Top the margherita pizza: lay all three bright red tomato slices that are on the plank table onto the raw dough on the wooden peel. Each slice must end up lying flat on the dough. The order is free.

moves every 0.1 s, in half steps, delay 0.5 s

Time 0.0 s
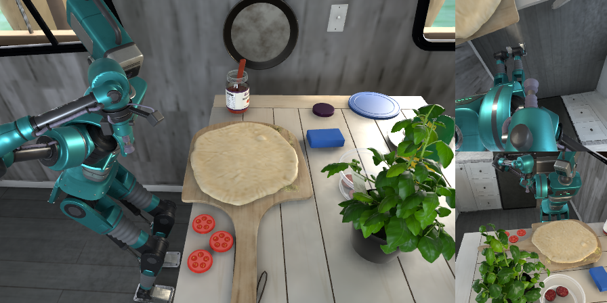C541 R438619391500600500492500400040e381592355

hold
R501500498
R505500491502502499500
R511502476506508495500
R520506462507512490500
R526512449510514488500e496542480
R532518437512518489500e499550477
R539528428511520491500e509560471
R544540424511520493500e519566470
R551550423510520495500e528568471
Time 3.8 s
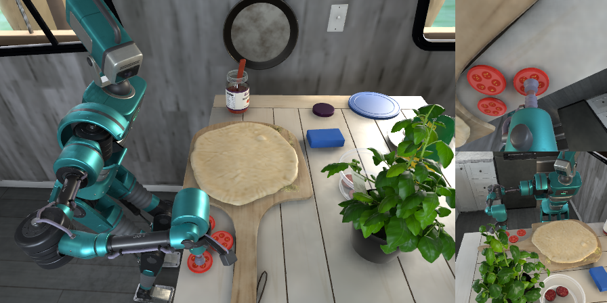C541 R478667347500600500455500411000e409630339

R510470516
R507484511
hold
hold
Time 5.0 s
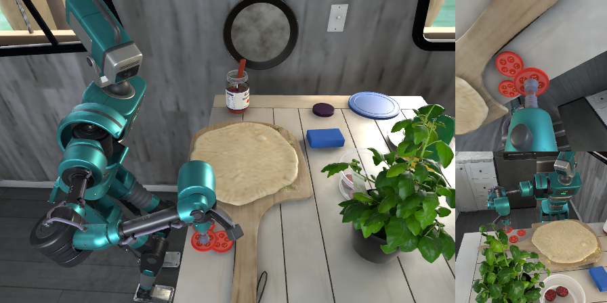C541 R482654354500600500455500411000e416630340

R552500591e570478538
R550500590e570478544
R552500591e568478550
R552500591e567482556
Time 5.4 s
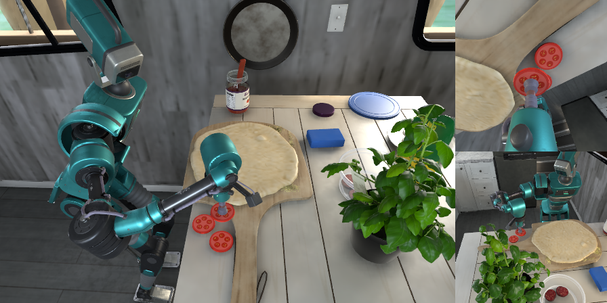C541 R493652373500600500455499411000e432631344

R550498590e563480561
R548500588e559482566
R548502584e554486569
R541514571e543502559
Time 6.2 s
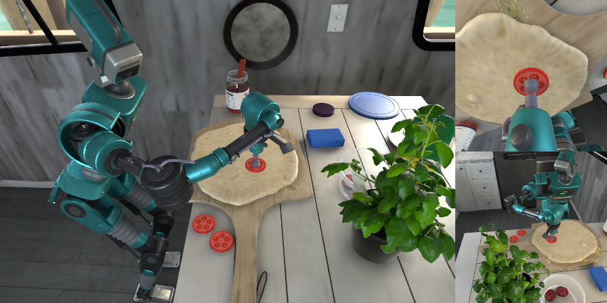C541 R516652414499600500455500411000e464622367

R501524502500500500530
R500510500
hold
R500502500
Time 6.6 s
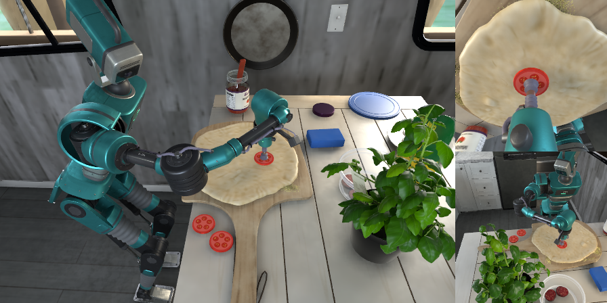C541 R522658424500600500455500411000e471624378

hold
hold
hold
hold
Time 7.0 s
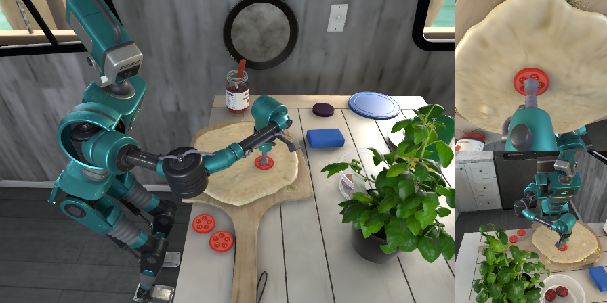C541 R523662425500600500455500411040e472626378

R499476496
R495454488
R481450465
R470458441
R463474422
R459492416
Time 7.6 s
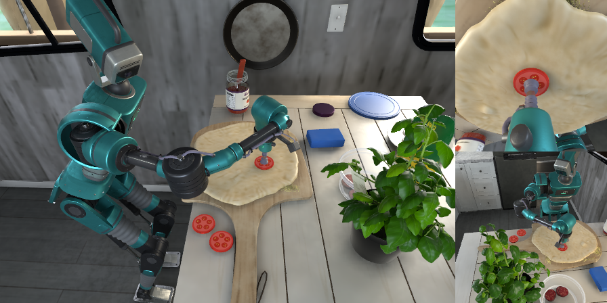C541 R523662425499600500455500411040e472626378

R457500414500500500500
R458502412
R458500412
R457500414
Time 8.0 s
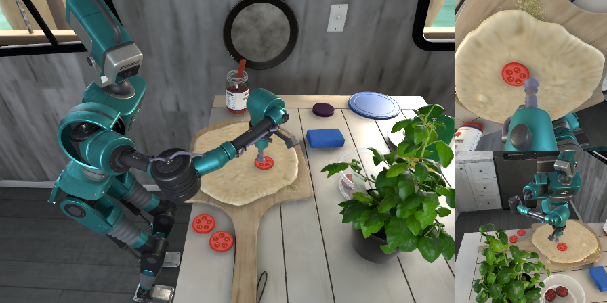C541 R518652415500600500455500411040e468622372

R457500414
R457500414
R459502414
R461504417
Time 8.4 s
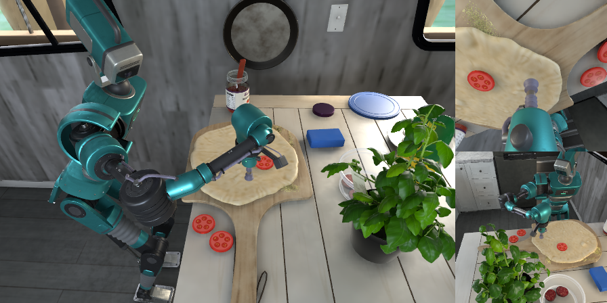C541 R508652396501600500455500411040e455624358

R464512426
R470522441
R481526461
R491524481
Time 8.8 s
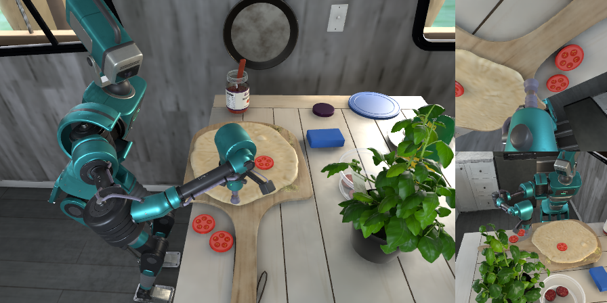C541 R498652376500600500455500411040e440625347

R498516493
hold
R500500500
hold
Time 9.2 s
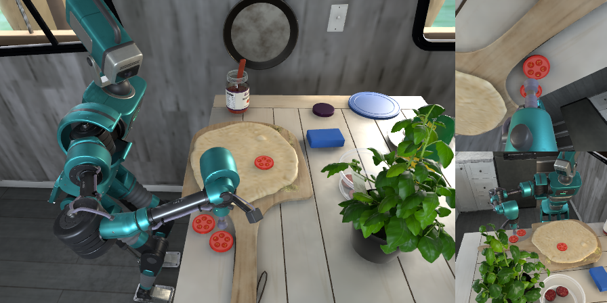C541 R491655361500600500455500411040e427627342

R500502500500500500460
R500516500
R500530500
R500534500
R502530501
R502524501
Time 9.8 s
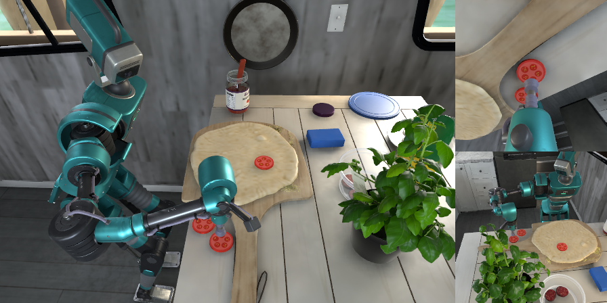C541 R490658359500600500455500411040e425628341

R500518500
hold
hold
R500492500
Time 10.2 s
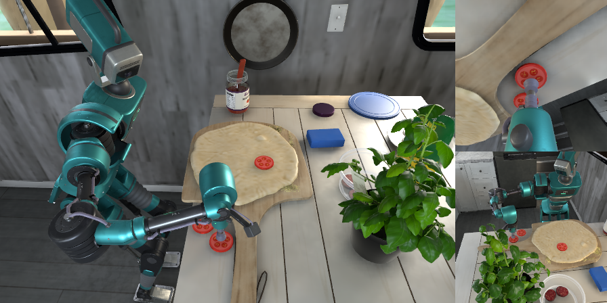C541 R490663359500600500455500411000e424629341

R500476500
R501460504
R501450511e510480501
R501456517e511480504
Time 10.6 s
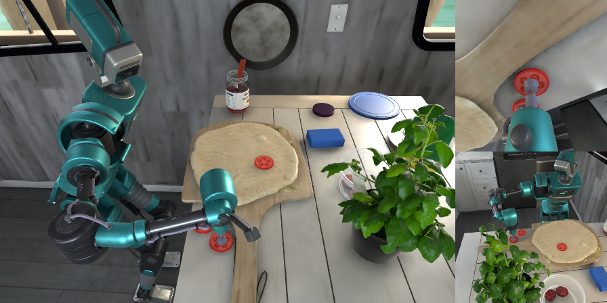C541 R490667360500600500455500411000e424630341

R500468519e511490504
R500486513e508496502
R501496504e502498501
Re500500500
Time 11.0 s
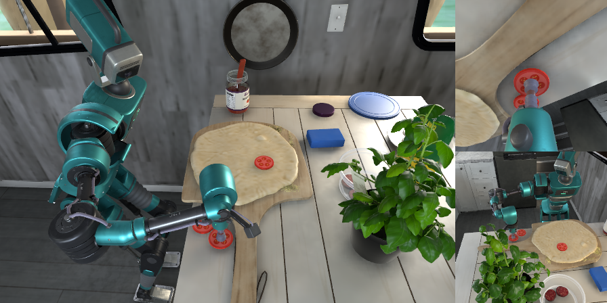C541 R491662360500600500455500411000e424629341

hold
R499498504
R499492529
R503488559
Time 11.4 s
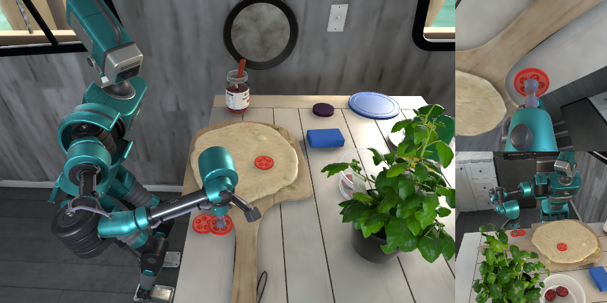C541 R491655363500600500455500411000e426626342

R504488583
R504490597
R502494603
R504498604
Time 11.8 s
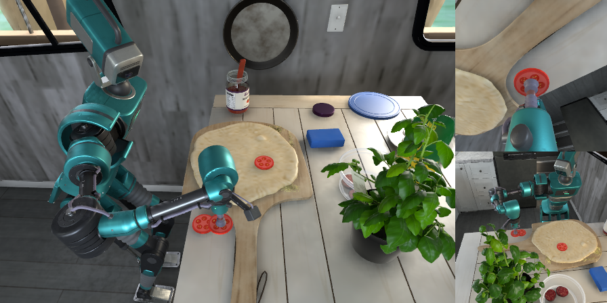C541 R491654365500600500455500411000e426626342

R504500604
R502500603
R503500599
R504502595e560488550
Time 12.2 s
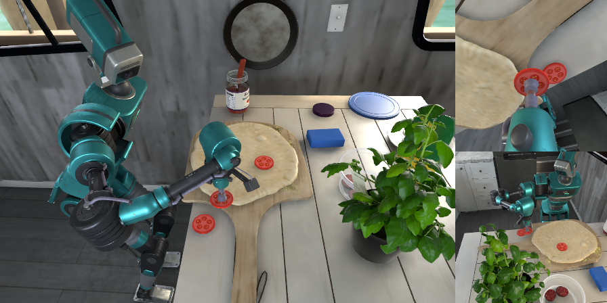C541 R491652384500600499455499411000e434625345

R502514582
R502528563
R501538538
R500540519
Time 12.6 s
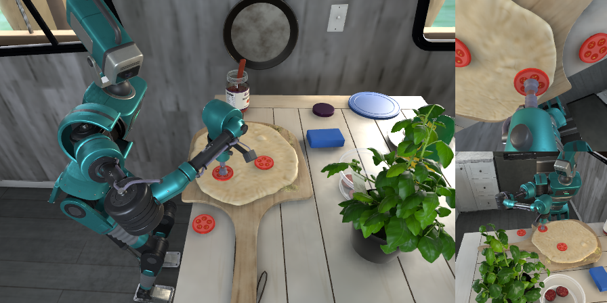C541 R492652407500600499455499411000e449624353

R500532508
R501522504500500500530
hold
hold
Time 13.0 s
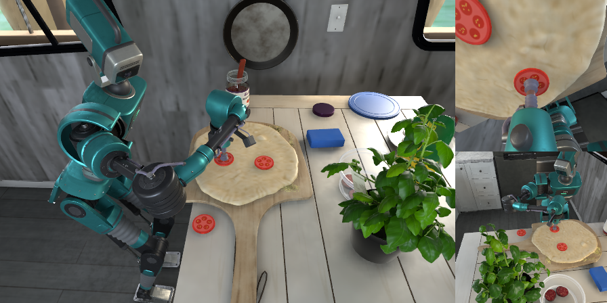C541 R493656424500600500455500411000e460624362

R501502498
hold
hold
R499474496
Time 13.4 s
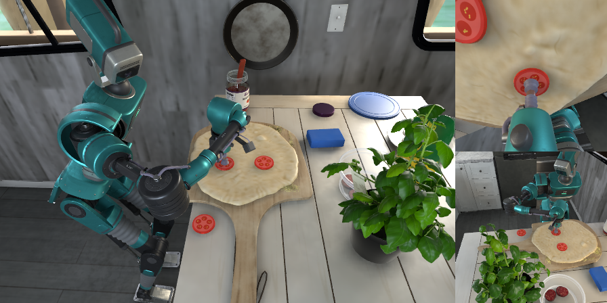C541 R493662425500600500455500411000e462627364

R496450486
R489450459
R482460430
R477478411
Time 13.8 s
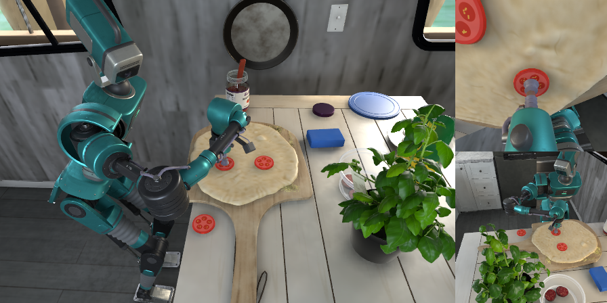C541 R493662425500600500455500411040e461627364

R474494406e425498444
R473500404
R473500402
R475502403500500500500
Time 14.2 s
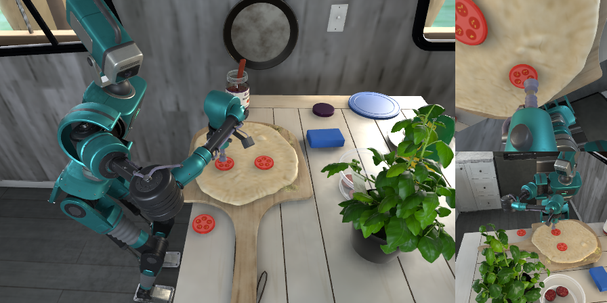C541 R491653419500600500455500411040e459624361

R476504407
R478512416
R481520432
R489526455
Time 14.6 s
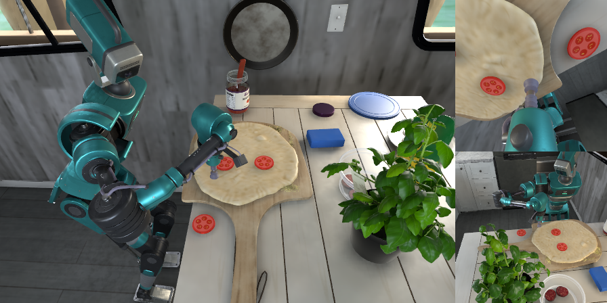C541 R485651397500600500455500411040e442624349

R494526477
R499516491
hold
hold
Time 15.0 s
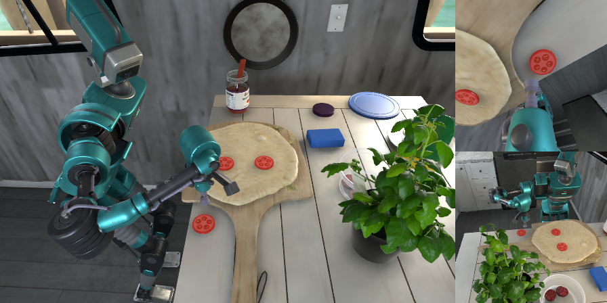C541 R480653378500600501455501411040e425627342

hold
hold
R499516502500500500460
R501532502
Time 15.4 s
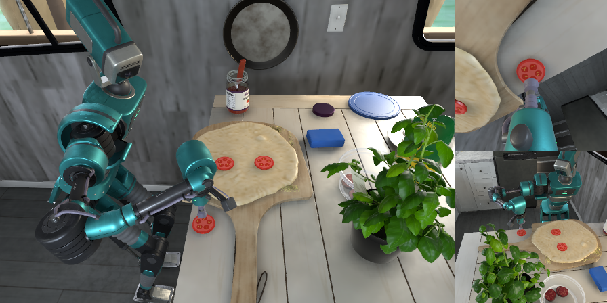C541 R479658373500600500455500411040e419628340

R502534501
R500530500
R500524500
R500518500
R500508500
hold
